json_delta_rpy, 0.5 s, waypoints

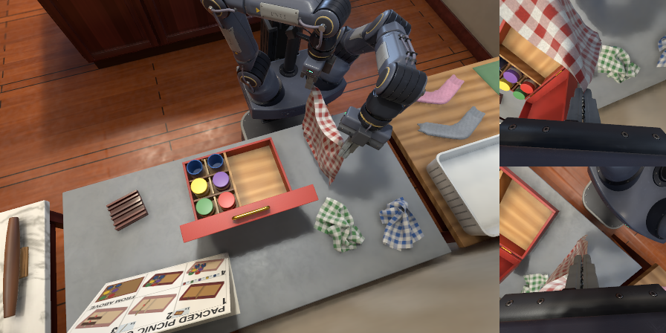R 309 -100 1111, 0 -1 -100, -71 70 0, 2. L 551 -98 1109, 15 -27 -95, 72 69 -8, 2. Base. Camera 759 -421 1730, -37 10 -93, 29 96 -2

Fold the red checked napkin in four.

{"right": {"position": {"x": -0.5, "y": 15.9, "z": -34.6}, "rotation": {"roll": 0.7, "pitch": -0.2, "yaw": 0.0}, "grip": 0.00}, "left": {"position": {"x": 0.1, "y": 16.9, "z": -33.3}, "rotation": {"roll": 2.4, "pitch": 1.6, "yaw": 0.1}, "grip": 0.00}, "base": {"forward": 0.0, "left": 0.1, "turn_left": 0.0}}
